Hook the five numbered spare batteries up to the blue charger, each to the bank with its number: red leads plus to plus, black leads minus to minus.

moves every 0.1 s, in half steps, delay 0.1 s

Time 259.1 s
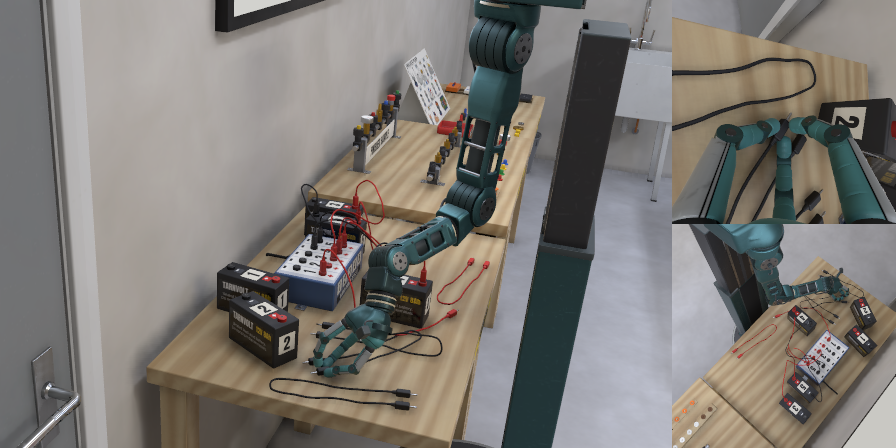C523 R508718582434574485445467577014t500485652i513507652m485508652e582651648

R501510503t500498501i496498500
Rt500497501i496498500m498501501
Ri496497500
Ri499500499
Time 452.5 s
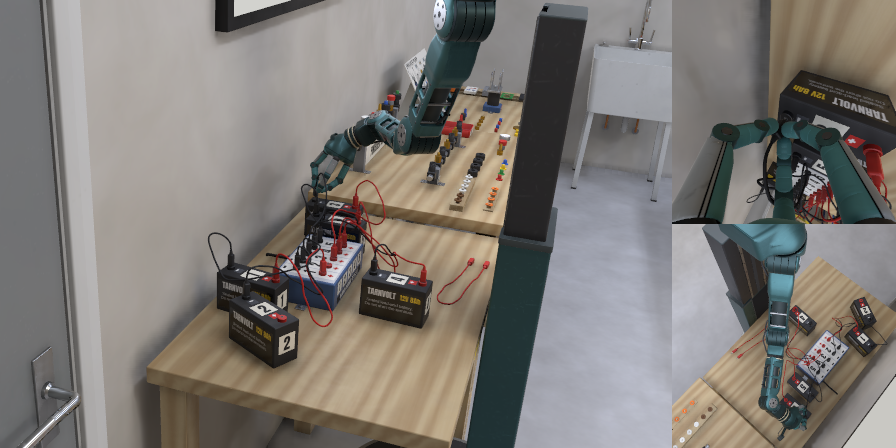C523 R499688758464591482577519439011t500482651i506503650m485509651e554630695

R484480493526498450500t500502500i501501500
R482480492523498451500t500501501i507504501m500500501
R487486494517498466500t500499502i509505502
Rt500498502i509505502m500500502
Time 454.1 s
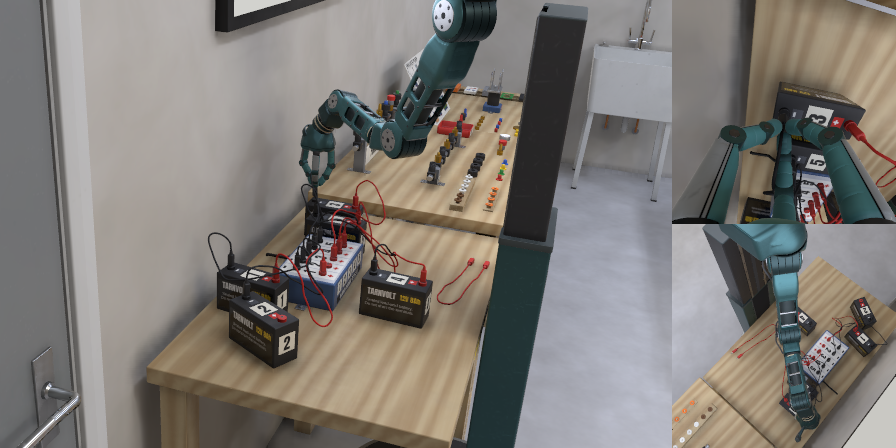C523 R497684757500600500582500443004t500489652i508505653m491505653e547630691

R500506500t500505500i495497500m506497499
R500514500t500501500i495497500
R502518501t500501499i494497499
R503522499t500506497i494497496m508496496
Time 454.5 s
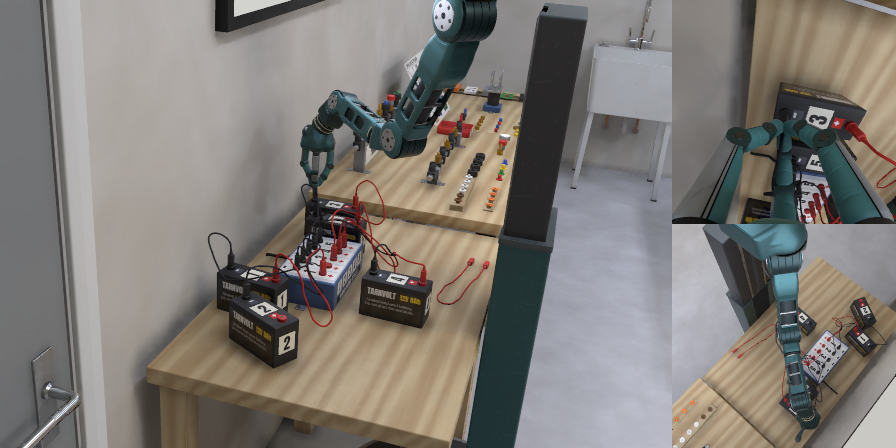C523 R496684757499600500582501443001t500490654i506503654m492505654e547630691

R503524499t500510495i491495494m512493493
R503528499t500513494i488493491m515491490
R504530500
Rm514492491
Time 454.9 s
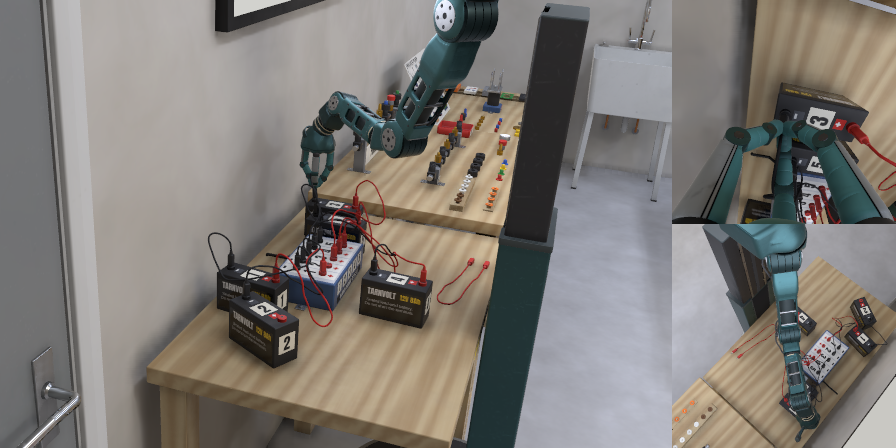C523 R496685757499600501582501443000t500491653i505503653m493504653e547630692

R502526501m514492492
R500520500499500497500i487493492
hold
R497502501500500500500t500510495i489493493m513493493
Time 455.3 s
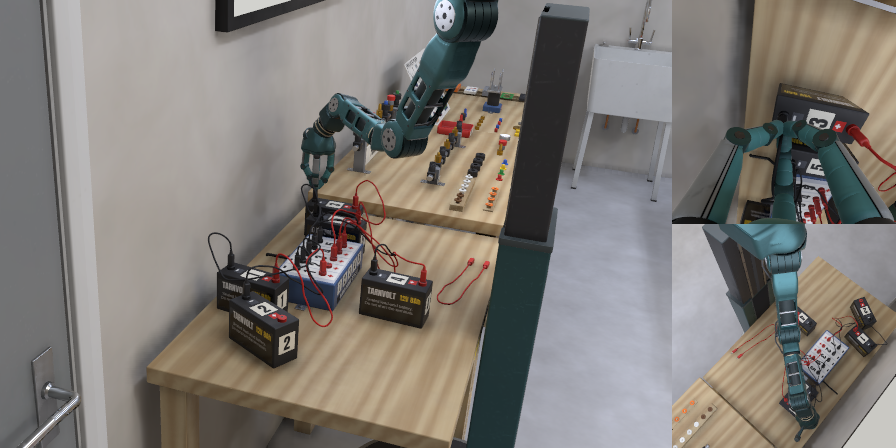C523 R497686757499600500582501443000t500492653i505503653m493504653e547630692

R499504502t500502497i497498496m505497496
R499508502t500492499i508505499m494504499
R500506500t500487500i513508500m489507500
R501500498t500486501i515508501m488507500
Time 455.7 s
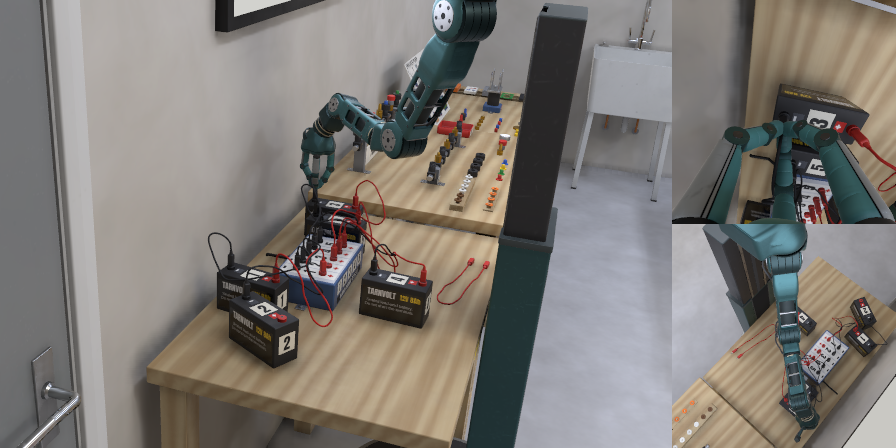C523 R497686757499600500582501443000t500491652i506503651m493504652e547630691

R500492500t500492501i509505501m488507501
R500478500t500498500m495503500
R500460500m499500501
R500442500
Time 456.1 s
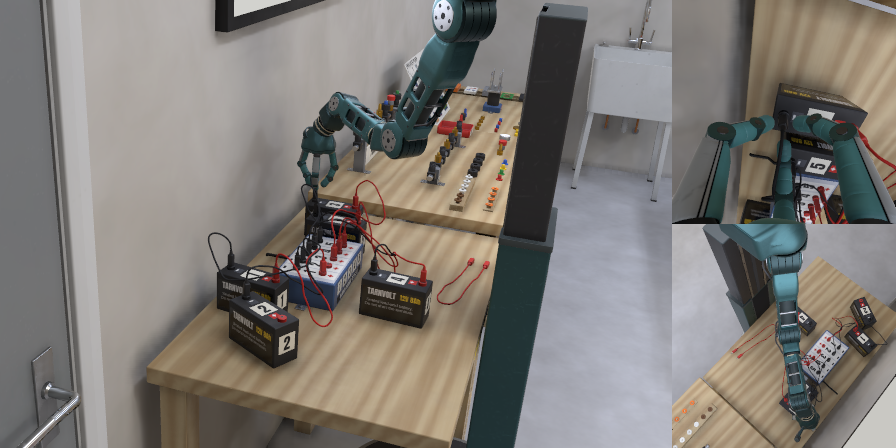C523 R497683757499600500582501443028t500478653i519511652m480512652e547630691

R500424500m502499500
R500426500
R500456500
R500488500
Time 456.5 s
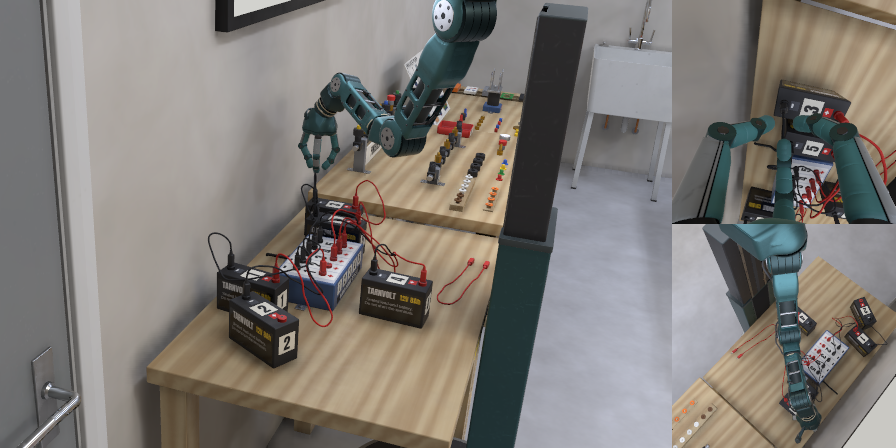C523 R497669757499600501582501443026t500478652i519511652m481511653e546629693

hold
hold
hold
R514494489503492497500
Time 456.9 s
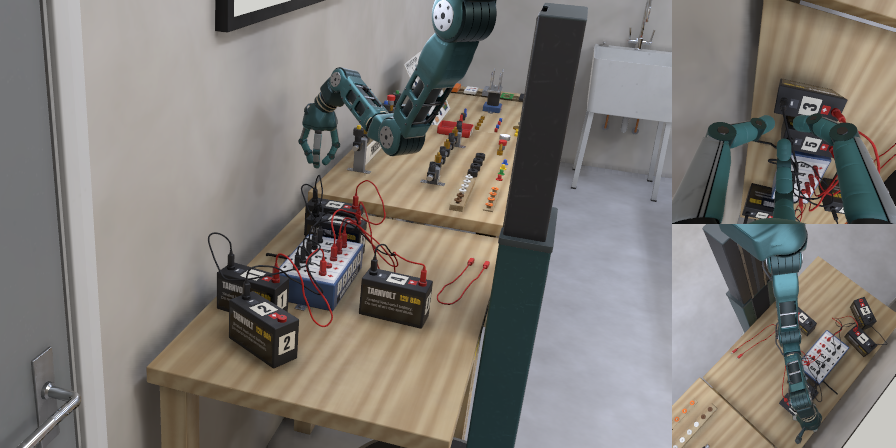C523 R497669757499600500582501443026t500478652i519511652m482511652e546629693

R528488475508482492500
R545482461513472490500
R553480453516466488500
R546482459514472489500
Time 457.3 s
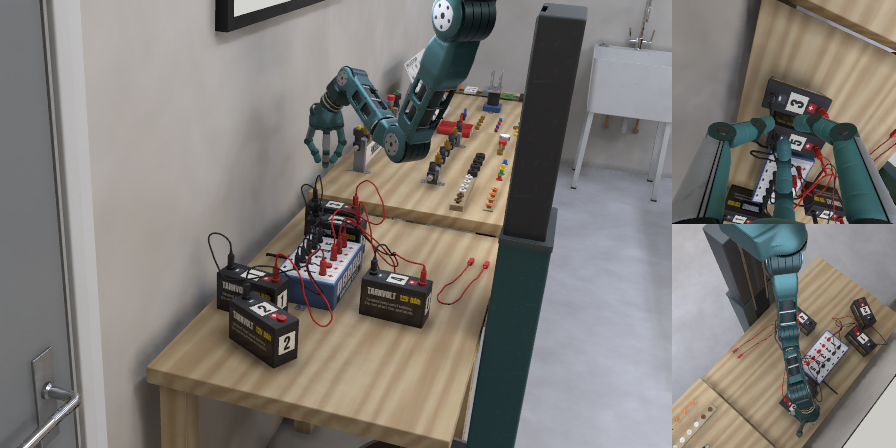C523 R505666751505599509591500458026t500478652i519511652m482511652e551633686

R532488472508480492500
R514494489502490496500
R503500497
hold
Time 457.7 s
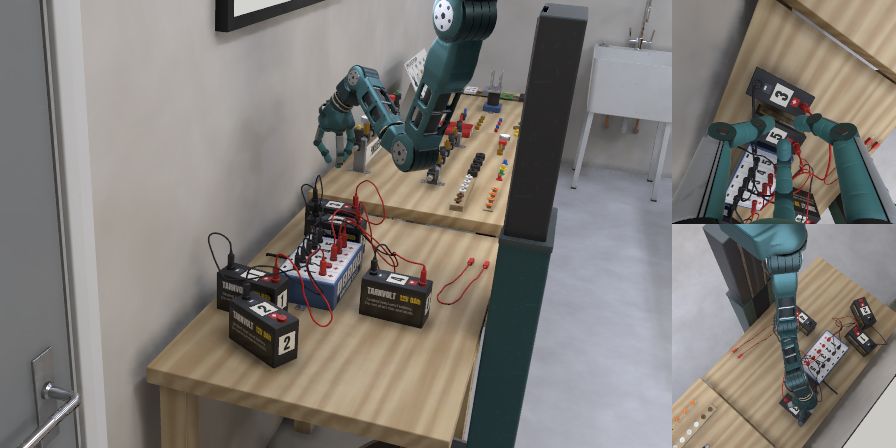C523 R510664747507599513594498467026t500478652i519511652m482511652e553635682

hold
B499500500
B492500500
B478500500
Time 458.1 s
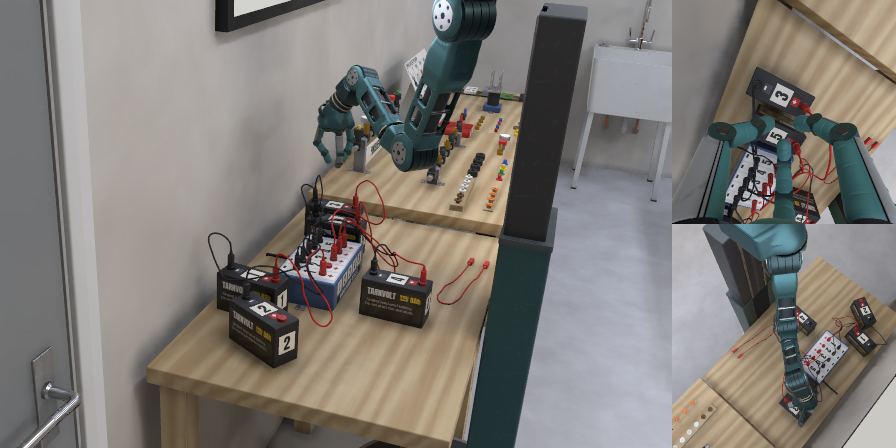C523 R510664747507599513594497467026t500478652i519511652m482511652e554635682

B461500500
R510496498502500501500 B449500500
B442500499
R511494496 B441500499
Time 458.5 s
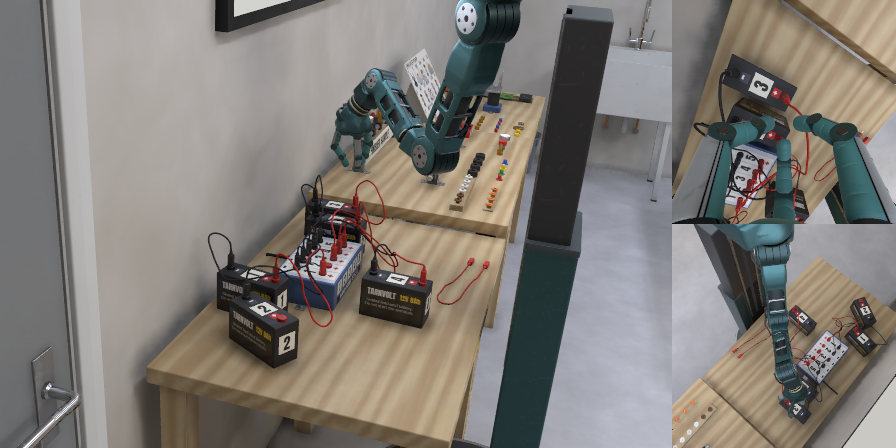C523 R528664741508599514594497467026t500478652i519511652m482511652e572635677

B446500499
B456500500
B470500500
B486500500
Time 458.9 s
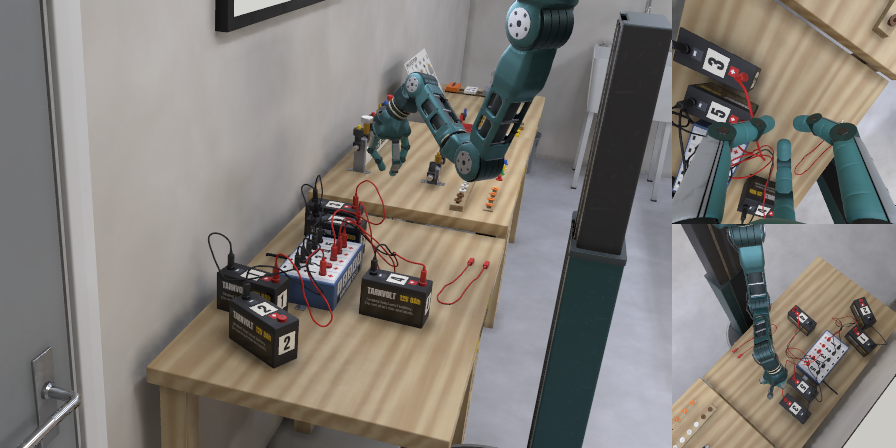C523 R547663736507599514594498467026t500478652i519511652m482511652e587635672

hold
hold
hold
hold
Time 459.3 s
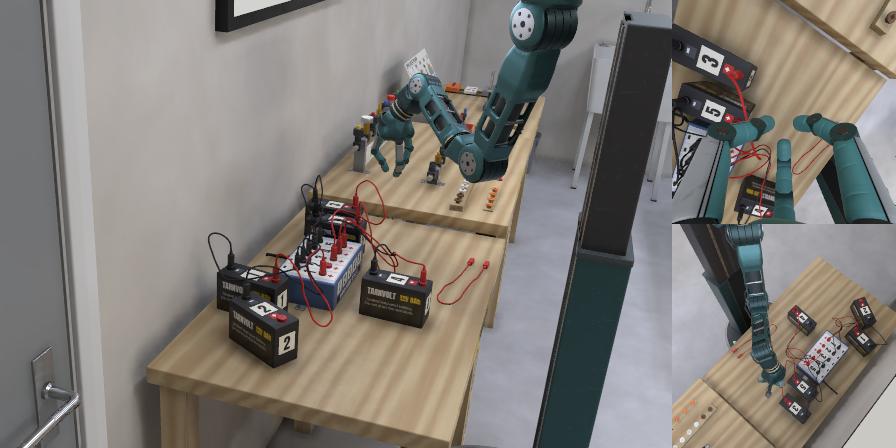C523 R547664736508599514594497467026t500478652i519511652m482511652e591635671

hold
R526506492507494499500
R544516484514488493500
R566530474518482488500
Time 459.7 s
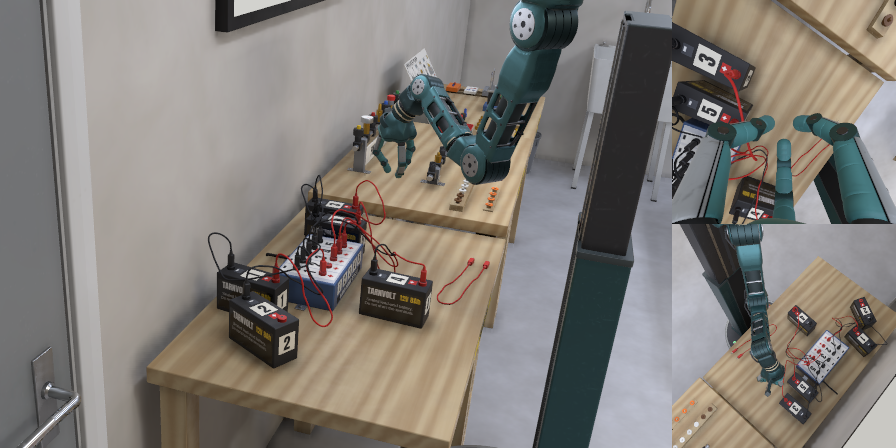C523 R550665735508598517595498469026t500478652i519511652m482511652e592635670

R582538468522478485500
R590546463522476484500
R588548464522478484500
R585554465519478482500
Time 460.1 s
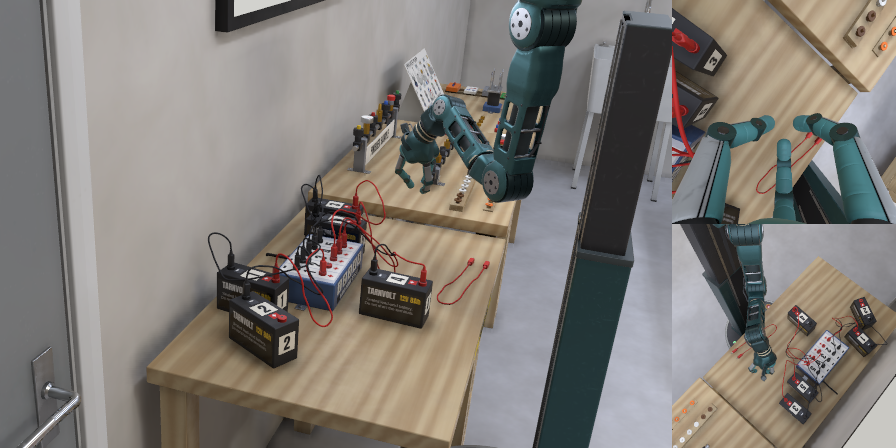C523 R567673729514593533598491483026t500478652i519511652m482511652e602639653

R580560467516480483500
R575568469515482485500
R570574470515484485500
R566578468515484485500
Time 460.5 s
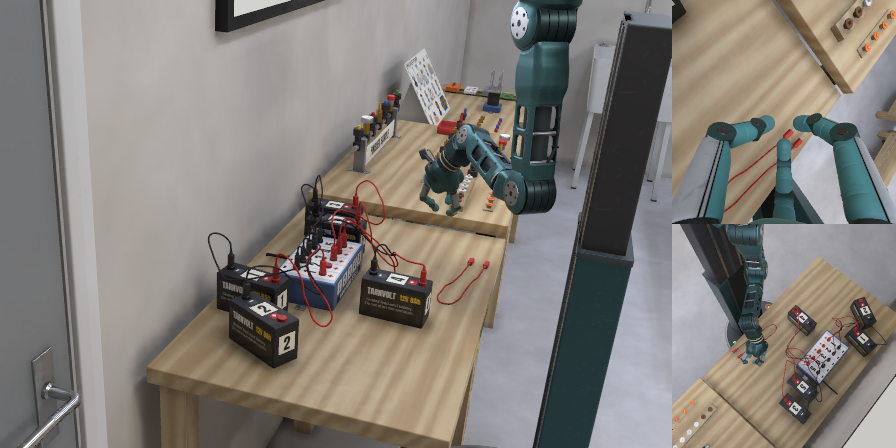C523 R583686722518587546598482495026t500478652i519511652m482511652e610638634

R560580467515486487500
R555582463515488487500
R550578461515490485500
R539562465515494487500
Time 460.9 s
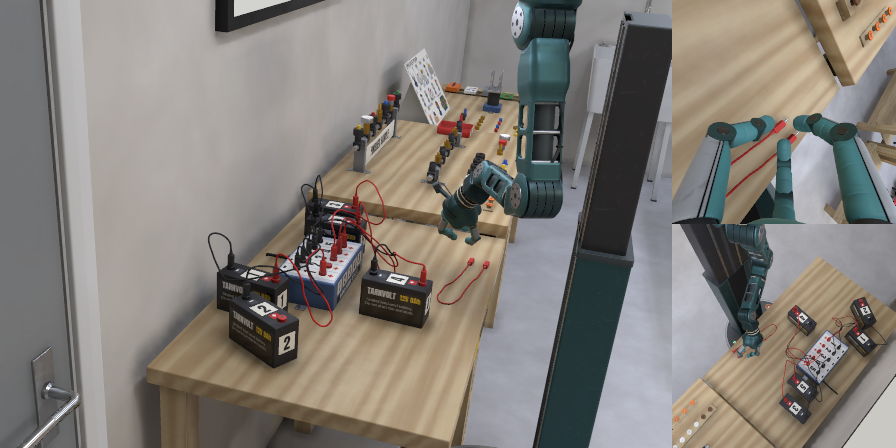C523 R597704714522578558596471502026t500478652i519511652m482511652e609635619

R526540474510496491500
R514518489504498495500
R506506496
hold
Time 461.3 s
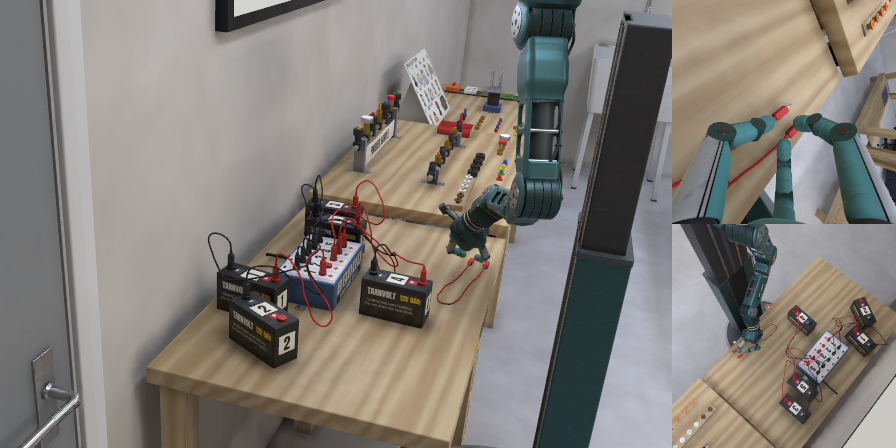C523 R601709711525575562594467502026t500478652i519511652m482511652e607634616

hold
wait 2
R499498502
hold
R499500502
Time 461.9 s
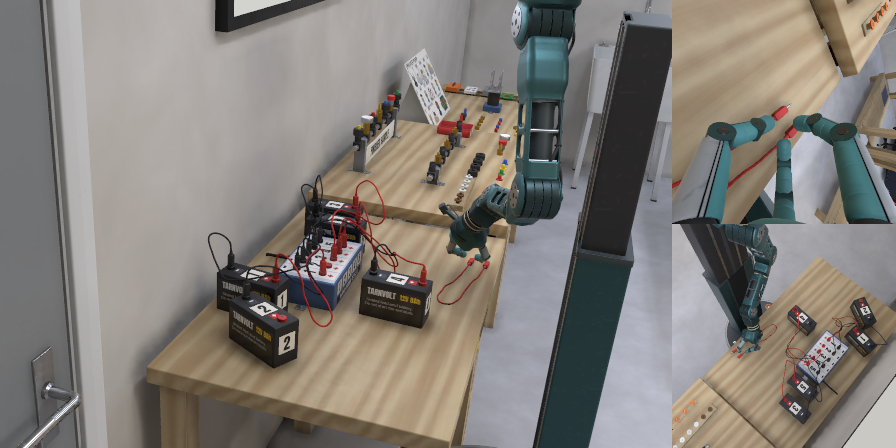C523 R601709711525575562594467502026t500478652i519511652m482511652e608634616

hold
hold
R503514519501508498500
R504530535503512499500
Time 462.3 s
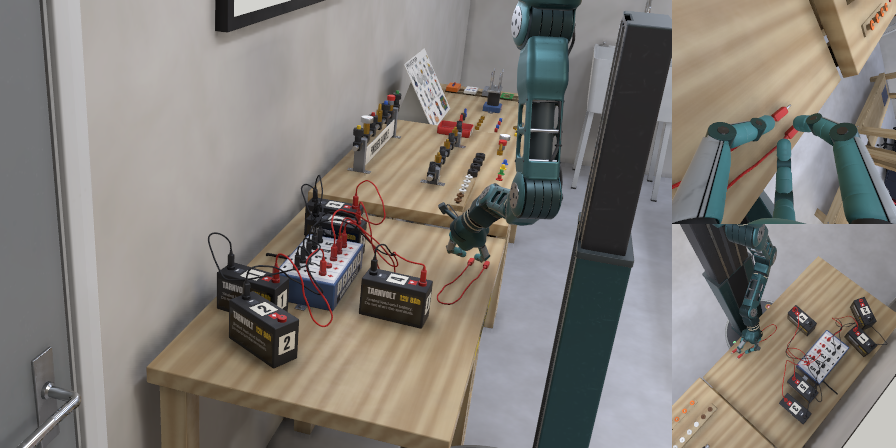C523 R601709712525575562594467502026t500478652i519511652m482511652e608634617

R506540537502510501500
R507540525500504500500
R506530511
R502518501
